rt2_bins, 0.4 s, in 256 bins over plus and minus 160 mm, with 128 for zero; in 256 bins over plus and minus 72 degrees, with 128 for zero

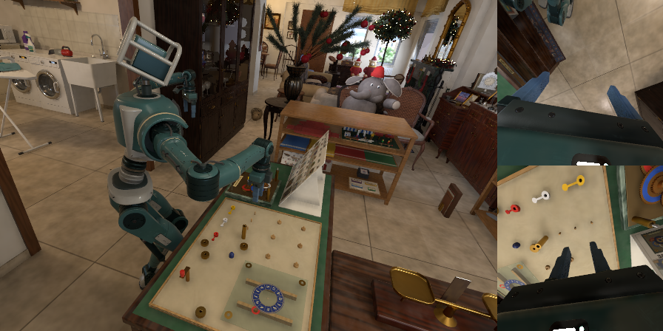R 351 -398 137, 2 0 -100, 78 63 1, 36. L 300 360 242, -1 0 -100, -9 100 0, 110. Base. Camera -107 -1097 714, 44 76 -47, 89 -46 9

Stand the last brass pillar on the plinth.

0 73 83 116 128 128 116 171 128 128 128 128 128 128 0 128 128 128
